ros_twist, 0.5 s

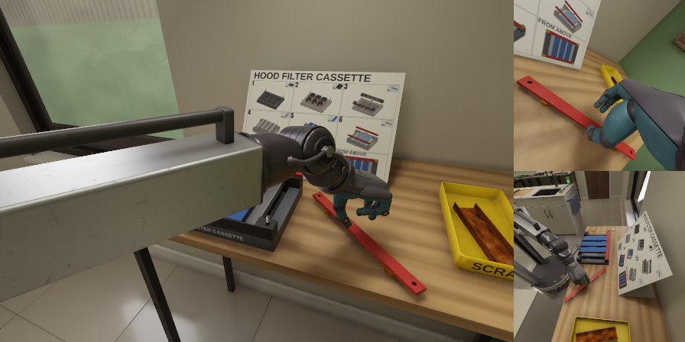R 619 -641 61, 6 -11 -99, 47 -87 13, 36, tips 15 22 122, 23 73 123, 7 73 123, -8 32 78, -19 33 70. Base. Camera 173 -515 425, 85 13 -50, 12 -99 -6

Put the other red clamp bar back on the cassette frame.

twist: {linear: {x: 0.001, y: -0.002, z: -0.051}, angular: {x: 0.00, y: 0.00, z: 0.02}}
gripper: {position: 0.035}
thumb: {thumb_x: 0.000, thumb_y: 0.003, thumb_z: 0.000}
index: {index_x: 0.000, index_y: 0.000, index_z: 0.000}
middle: {middle_x: 0.000, middle_y: -0.004, middle_z: 0.000}
ring: {ring_x: 0.000, ring_y: 0.000, ring_z: 0.000}
little: {little_x: 0.000, little_y: 0.000, little_z: 0.000}
cmd_vel: {linear: {x: 0.000, y: 0.000}, angular: {z: 0.000}}
